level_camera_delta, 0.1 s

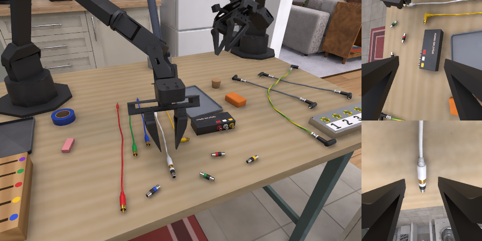R -25 341 397, 11 89 -44, 97 1 26, 33. L 111 197 607, -26 77 -58, -35 49 80, 46. Camera 385, 0 57 82, 100 -1 0

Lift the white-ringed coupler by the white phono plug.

R497512494501501501492 L500500500500500500500
